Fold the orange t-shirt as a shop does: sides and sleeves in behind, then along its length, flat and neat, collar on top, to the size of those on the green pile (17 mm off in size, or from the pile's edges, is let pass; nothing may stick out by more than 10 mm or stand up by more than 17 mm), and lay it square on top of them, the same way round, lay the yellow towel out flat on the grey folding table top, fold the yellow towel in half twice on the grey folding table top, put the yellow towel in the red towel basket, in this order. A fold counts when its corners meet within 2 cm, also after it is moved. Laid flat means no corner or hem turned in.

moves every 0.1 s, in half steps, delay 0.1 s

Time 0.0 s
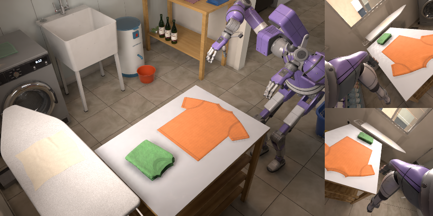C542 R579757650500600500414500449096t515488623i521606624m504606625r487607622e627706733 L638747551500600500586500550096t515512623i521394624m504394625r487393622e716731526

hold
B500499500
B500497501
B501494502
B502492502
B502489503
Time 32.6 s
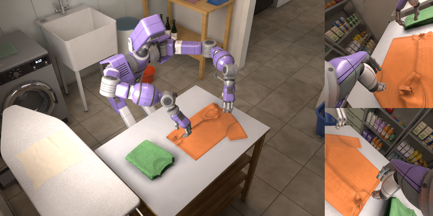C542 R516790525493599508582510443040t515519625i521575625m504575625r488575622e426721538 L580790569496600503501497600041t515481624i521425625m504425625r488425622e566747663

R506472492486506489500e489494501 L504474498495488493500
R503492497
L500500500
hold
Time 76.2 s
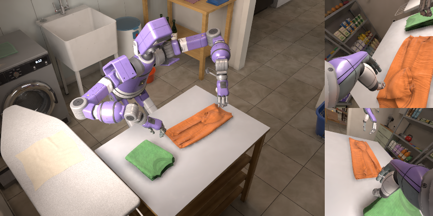C542 R483796530508599513600493495026t515526625i521567625m504567625r487568621e383758538 L573786576500600500495500600032t515477624i521430625m504430625r487430622e574733674

R537494540495468496500e540502476
R532494539496470499500e539498478
R531494535494472501500e538496479
R526494532493472499500e536486481
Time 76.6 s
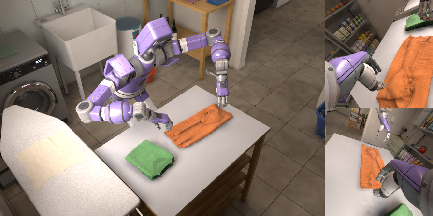C542 R491795539507599512598491519026t515526625i521567625m504567625r487568621e391759533 L573786576500600500495500600032t515477624i521430625m504430625r487430622e574733674

R520494529493474499500e534486484
R517494527493476502500e530486486
R515494523493478502500e531482487
R512496517493482502500e524480489
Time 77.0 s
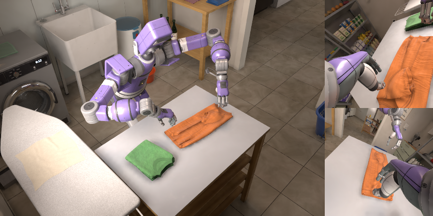C542 R495794545504600508592493539026t515526625i521567625m504567625r487568621e399756529 L573786576500600500495500600032t515477624i521430625m504430625r487430622e574733674

R509496515493484502500e518480491
R507496514493486502500e519484492
R505496509495490503500e512486495
R502498507496492502500e513484497
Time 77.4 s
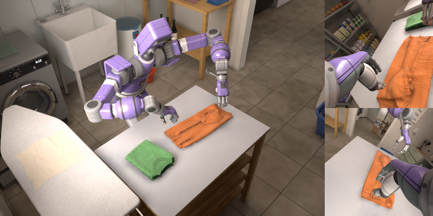C542 R497793548501600503586497550026t515526625i521567625m504567625r487568621e404752527 L573786576500600500495500600032t515477624i521430625m504430625r487430622e574733674

R502498504496494502500
R500500503497496500500
hold
hold
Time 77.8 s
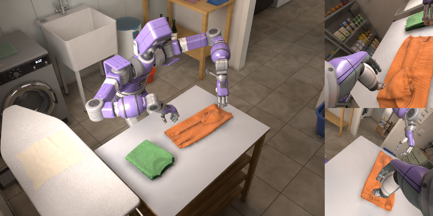C542 R498793549500600500584500554026t515526625i521567625m504567625r487568621e406750527 L573786576500600500495500600032t515477624i521430625m504430625r487430622e574733674

R500504500t500497499i500504500m500504500r500504500 L478504479500510500500t500504500i500496500m500496500r500495500
R500510500t500491499i500509500m500509500r500509500 L456508459500520500500t500506500i500494500m500493500r500493500
R501512498t500492500 L447510449500524500500
R501512498m500505500 L447508449500524500500i500497500m500497500e497494441
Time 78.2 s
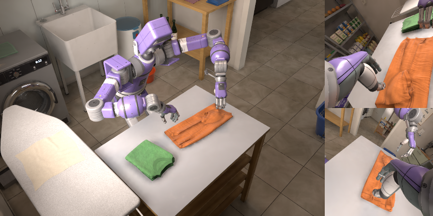C542 R498793549500600500584500554034t515522624i521572625m504572625r487572621e406750527 L569787572500600500502500600039t515480624i521426625m504426625r487426622e575733670

R500512500 L448508450500524500500
R499512502 L447508449500524500500t500501500
R500510500 L448510450500524500500
R500510500 L448510450500524500500
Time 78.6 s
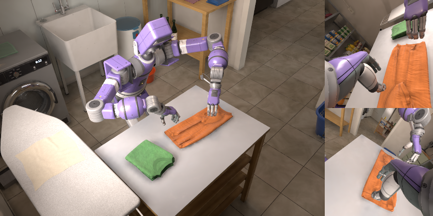C542 R498796549500600500584500554044t515517624i521576625m504576625r487577621e406751527 L557789560500600500520500598044t515482624i521424625m504423625r487423622e574733656

R500512500 L447508451500524500500e487508443
R500512500502500501500 L447508451499524502500e484510438
R500512500 L448510450497524500500e481512438
R500512500 L449510448498524499500
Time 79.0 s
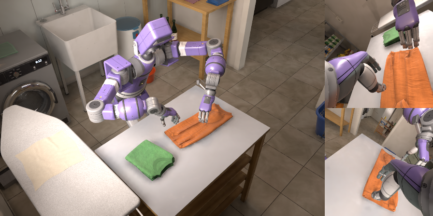C542 R498798549500600500584500554044t515517624i521576625m504577625r487577621e406752527 L547791551500600501536499593045t515483624i521423625m504423625r487423622e571735643

R500512500 L447508449500524500500
R500510500 L448506450500522500500
R500510500 L450510451500522500500
R500512500 L450510454499524502500e464520442
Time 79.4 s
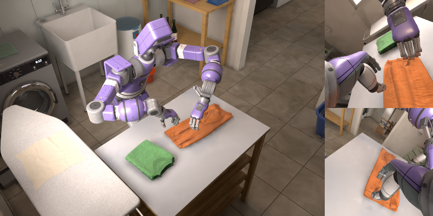C542 R498801549500600500584500554044t515517624i521576625m504577625r487577621e406754527 L534793538500600500554499584045t515483624i521423625m504423625r487423622e565739629

R500512500 L461518463499520502500e468518453
R500512500 L473524473498514499500
R500512500 L478530479498514499500
R500510500 L480528481500514500500
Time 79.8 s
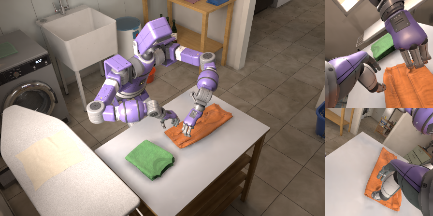C542 R498804549500600501584500554044t515517624i521576625m504577625r487577621e406754527 L525797530500600500566500575045t515483624i521423625m504423625r487423622e558744618

R500510500 L478528479500514500500
R500512500 L478528479500514500500
R500512500 L480528481500512500500
R500512500 L481528482498512499500
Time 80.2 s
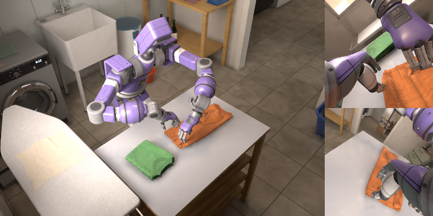C542 R498806549500600500584500554044t515517624i521576625m504577625r487577621e406755527 L521803525500600500574500567045t515483624i521423625m504423625r487423622e552750612

R500512500 L486526489
R500512500 L495520496500502500500
R500514500 L500520500
R500512500 L500518500
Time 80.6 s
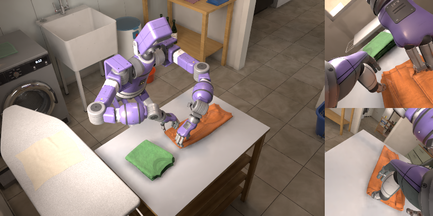C542 R498809549500600500584500554044t515517624i521576625m504577625r487577621e406756527 L518808523500600500578500563045t515483624i521423625m504423625r487423622e548754608

R500508500
hold
L502500501
hold
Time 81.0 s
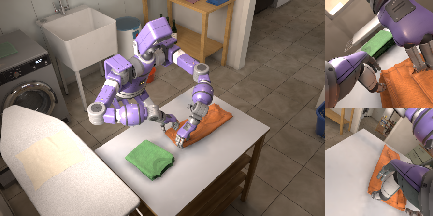C542 R498811549500600500584500554044t515517624i521576625m504577625r487577621e406757527 L518811523500600500578500563045t515483624i521423625m504423625r487423622e548755608

hold
hold
R502508501 L500508500
R503516503 L500518503
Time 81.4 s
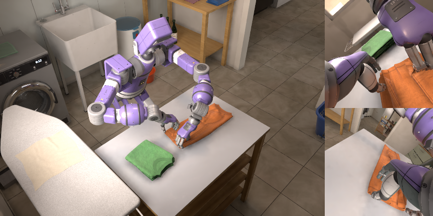C542 R498811549500600500584500554044t515517624i521576625m504577625r487577621e406757527 L518811523500600500578500563045t515483624i521423625m504423625r487423622e548755608

R503520505 L501522506
R503520505 L503518505e505502504
R503516503e504498498 L502514504
R500510500 L500508500
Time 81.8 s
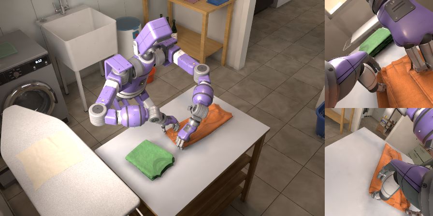C542 R499815550500600501584500555044t515517624i521576625m504577625r487577621e407758527 L518815524500600500578500563045t515483624i521423625m504423625r487423622e549757609

R501506498 L500506500
R500506500 L500508500
R500506500 L500508500
R500506500 L500508500
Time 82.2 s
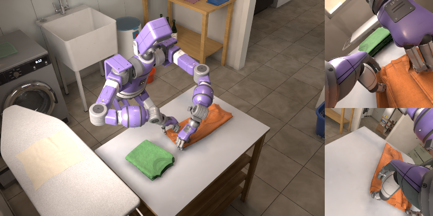C542 R499816550500600500584500554044t515517624i521576625m504576625r487577621e407758527 L518816524500600500578500563045t515483624i521424625m504423625r487423622e549758609

R498506499 L500508500
Lt501500500
Ri500501501m500501501
hold
Rt500504500i500498500m500498501r500497500 Lt501497500i500503500m500503500r500504499
R503506500t500506500i500494500m500495500r500495500 L502508501t500495500i500505500m500505500r500506499
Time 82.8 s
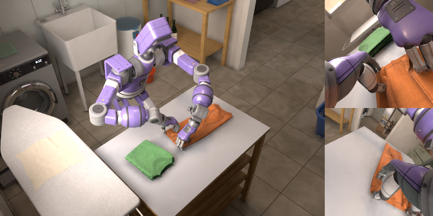C542 R499816550501600501584499554044t515517624i521576626m504576625r487577621e407758527 L518816524500600500578500563045t515483624i521424625m504423625r487423622e549758609

R504506501 L505508504i500505500m500505500
R503506503t500505500i500494500m500495500r500495500 L505508504i500505500m500505500r500505500
R503506503t500504500i500494500m500495500r500495500 L505508504t501496500i500505500m500505500r500504500
R504506501t500504500i500494500r500495500 L505508504t501496500i500505500m500505500r500504500
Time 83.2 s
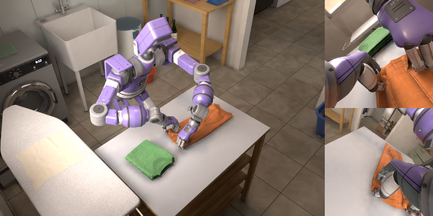C542 R500816551501600501584499554032t515524625i521570626m504571625r487571621e408758527 L519816525500600500578500563036t514480624i521429625m504430625r487430621e549758609

R504506501t500505500i500494500m500496501r500495500 L506508505t501496500i500505500m500505500r500504500
R504506501t500505500i500493500m500496501r500495500 L505508504t500496500i500505500m500505500r500504500
R504506501t500505499i500493499m500495500r500495500 L505508504t500496500i500505500m500505500r500504500
R503506503t500505500i500493500m500495500r500495500 L505508504t500496500i500506500m500505500r500504500
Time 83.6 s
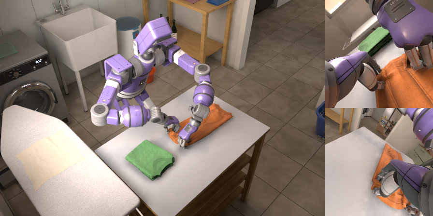C542 R501816552501600501584499554020t515529625i521564626m504565625r487564621e409758526 L520816525500600500578500563025t514476624i521435626m504436625r487436621e550758610

R503506503i500493500m500495500r500495500 L506508505i500506500m500505500r500504500
R503506503t500504500i500494500m500495500r500495500 L506508505t501496501i500506500m500505500r500504500
R504508501t500506500i500492499m500495500r500495500 L506508505i500507500m500506500r500504500
R504508501i500492499m500495500r500495500 L506508505t501496500i500508499m500506499r500504500
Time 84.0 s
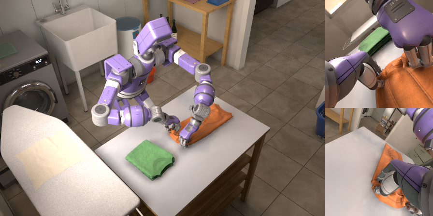C542 R502816552501600501584499554011t515532625i521558626m504559625r487558621e410758526 L521816526500600500578500563015t514471624i521440626m504442626r487441621e551758611

R503508503t500507499i500496499m500495500r500495500 L507508504t501494500i500509499m500506500r500504500
Rt500503499i500498499m500495500r500495500 Lt501494500i500509499m500506500r500505500
Rm500494500r500495500 Lt500494500i500503499m500506500r500505500
Rm500494500r501495500 L503510503t500495499i499506498m500503498r500506500
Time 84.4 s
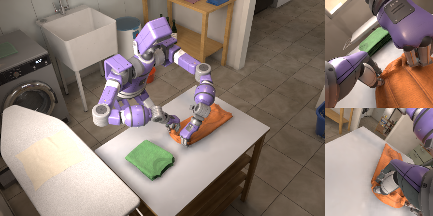C542 R503816553500600500584499554008t515532626i521555626m504554626r487551622e411759526 L521816527500600500578500563007t515469625i522446627m504447627r487446621e552758611

Rt501511497i500495498m500498498 Lt502481494i498513495m501507496r500506500
R498508499t502525492i499487495m501495496r500498500 Lt504468487i498520491m501511494
Rt504536485i498481492m501492495 Lt505460481i498524488m501514493
Rt504538482i498479490m501490495
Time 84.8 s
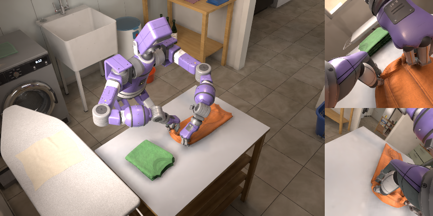C542 R503816553500600500584500554003t515535625i522554626m504552625r487547622e411759526 L521816527500600500578500563005t514467625i521447626m504448626r487453621e552758611

Lt505462482m500513493
hold
Ri498479490
Rm500489495
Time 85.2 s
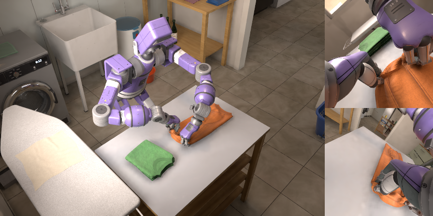C542 R502816553500600500584500554002t515535625i521553626m504552625r487548622e411759526 L522816527500600500577500563004t515467625i521447626m507448626r487453621e552758611

hold
R500504500t505537482m501489495 L502508501
R501498498i499478490 L502502501
R503494500m503489495 L503496503
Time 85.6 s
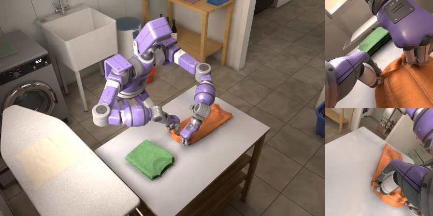C542 R502816553500600500584500554002t514535625i520553626m502552625r487547622e411759526 L522816527500600500578500563004t515467625i521447626m507448627r487453621e552758612

R502490501t505538481 L503490503
R502486501m501488494 L502486501
R502486501 L502486501
R503484503 L504484501
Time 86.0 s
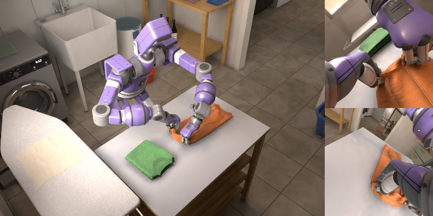C542 R503814553500600500584500554001t515536625i520552626m503553626r487547622e412758526 L522814527500600500578500563004t515467625i521447626m507448627r487453621e552757612

R506480505499500502500 L507480504499500502500
R508478506497500503500 L508478506497500503500
R508478506497500503500 L508478506497500503500
R508478506 L508478506497500503500
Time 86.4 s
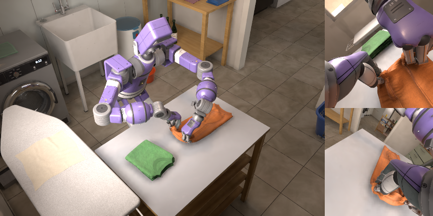C542 R504809554499600499584502554001t514536625i520552626m502552626r487547622e413756525 L523809528499600499577502563004t515467625i521447626m507448627r487453621e554755614

R508478506497500503500 L508478506
R509478508 L508478506499500502500e510484510
R509476508497500503500 L508478506497500503500
R506480505e510484498 L506482505
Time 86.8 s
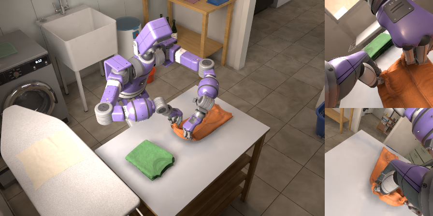C542 R506804555497600498584504554001t514536625i520552626m502552626r487547622e416754525 L525804529497600497577504563004t515467625i521447626m507448627r487453621e556753616

R503490503 L503490503
hold
L500500500
hold
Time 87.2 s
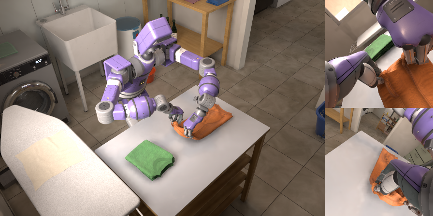C542 R506802556496600497584505554001t514536625i520552626m502552626r487547622e418752524 L526803530496600497577505563004t515467625i521447626m507448627r487453621e557751617

hold
R508488506499500502500 L509488505499500502500
R514474511 L517476511497500503500
R519468515497500503500 L520470516497500503500
R517470514 L519470515497500503500
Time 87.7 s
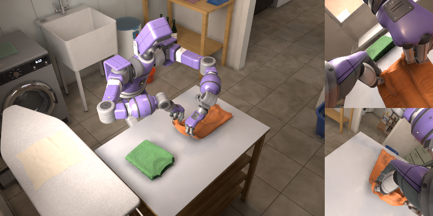C542 R508799557495600496584506554001t514536625i520552626m502552626r487547622e420751524 L528799532495600496577507563004t515466625i521447626m507448627r487453621e559751619

R517470514499500502500 L518470512
R517472514499500502500 L517472514499500502500
R517470514 L519472515497500503500
R517472517497500503500 L519472515497500503500
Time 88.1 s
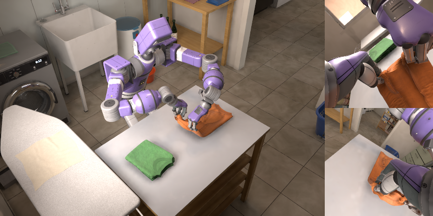C542 R512792560494600495584508554001t514536625i520552626m502552626r487547622e426748524 L532793535493600494577509563004t515466625i521447626m507448627r487453621e562749623

R520476516 L523474516497500503500
R524480517496500502500e537476502 L524480517496500505500e514492521
R526482519495500503500 L528482520496500505500
R526480519496500505500 L526482519496500505500
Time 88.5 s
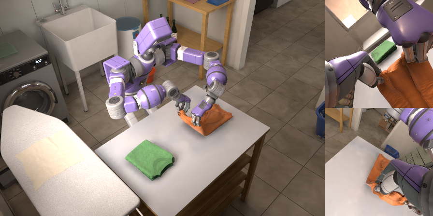C542 R517787564492599492583511554001t514536625i520552626m502552626r487547622e433744524 L537787538490599491577513563004t515466625i521447626m507448627r487453621e565747628

R526480519497500503500 L526482519496500505500
R526482519497500503500 L526482519496500505500
R526482519496500505500 L526482519496500505500
R528482520496500505500 L528482520
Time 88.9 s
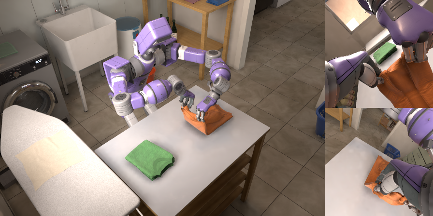C542 R522783568489599490583515554001t514536625i520552626m502552626r487547622e442740526 L542783542487598488576517562004t515466625i521447627m507448627r487453621e568747633

R526488522496500502500 L528488520497500503500
R526492522496500502500 L528492520496500505500
R528496520496500505500 L528496523496500505500e511502524
R529496521496500505500 L529496521496500505500e509500523
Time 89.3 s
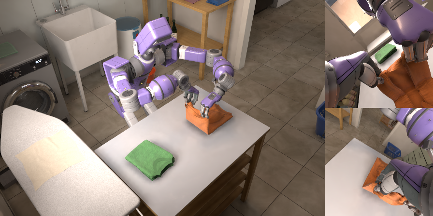C542 R528781572486598487582519554001t514536625i520552626m502552626r487547622e451737528 L548781547484598486576521562004t515466625i521446627m507448627r487453621e570748638

R529496521497500503500 L528496520495500503500
R528496520496500502500e534484518 L528496520495500503500
R528496520495500503500e539484522 L529496521496500505500
R526496522e535486521 L529498521496500505500
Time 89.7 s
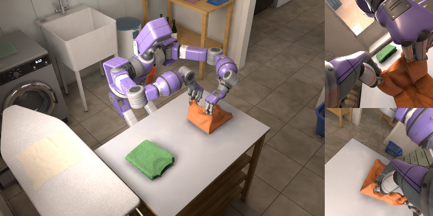C542 R534780577483597484582523553001t514536625i520552626m502552626r487547622e459734532 L554780551481597482575526561004t515466625i521446627m507448627r487453621e572749643

R526502522497500503500 L528502520497500503500
R529506521497500503500 L528506520497502503500
R529508521497500503500 L529508521497500503500
R529510521497500503500 L529510521497500503500
